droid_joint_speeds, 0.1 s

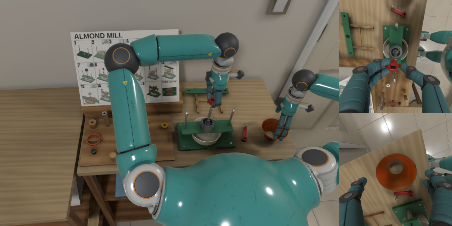R joints 99 103 -63 132 104 -85 -105, 383 -308 91, 0 1 -100, -94 34 0, 126, tips 0 -73 146, 12 71 146, -12 71 146. L joints 148 45 -85 101 -58 88 -95, 403 -22 227, 1 0 -100, -100 2 -1, 20, tips 0 19 145, 12 -18 146, -12 -19 147. Torso joints 369. Base. Camera -191 207 890, 63 -8 -77, -9 -100 2

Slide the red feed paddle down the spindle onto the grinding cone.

[0.00, 0.00, 0.00, 0.00, 0.00, 0.00, 0.00, 0.00, 0.000, 0.000, 0.000, 0.000, 0.000, 0.000, 0.000, 0.000, 0.000, -0.03, -0.01, 0.03, 0.07, -0.06, 0.01, -0.15, 0.96, 0.000, 0.000, 0.000, 0.000, 0.000, 0.000, 0.000, 0.000, 0.000, 0.000, 0.000, 0.000, 0.00]
